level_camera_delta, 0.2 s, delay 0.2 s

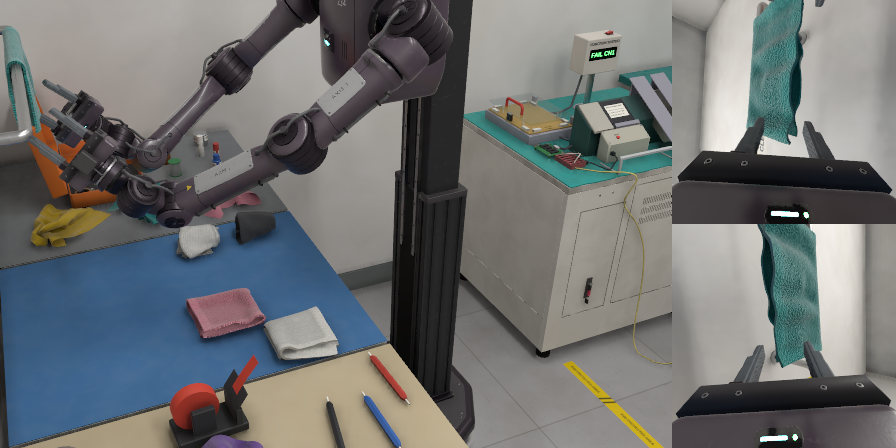R -610 539 1448, -54 -69 -48, 65 -71 29, 55. L -539 533 1277, -75 -66 7, -65 71 -29, 55. Base. Camera 1744, 0 50 86, 100 1 0

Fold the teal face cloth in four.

R499479499500500500492 L500478499500500500493 B500500500
